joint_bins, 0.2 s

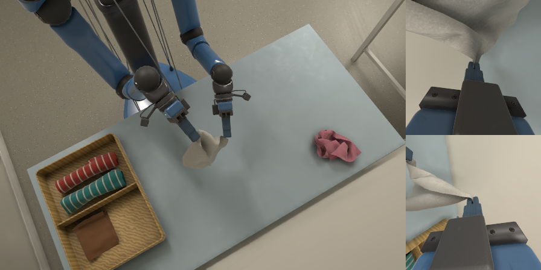R joints -22 32 121 -7 -91 -87, 643 -21 409, 86 21 -47, 46 12 88, 2. L joints -4 7 114 20 -62 -109, 632 109 207, 81 -36 -47, -43 19 -88, 2. Torso joints 674. Base. Camera 932 -107 1318, -29 12 -95, 49 87 -4

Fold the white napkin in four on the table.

128 130 129 131 126 126 0 127 127 126 130 130 125 40 128 128 128 128
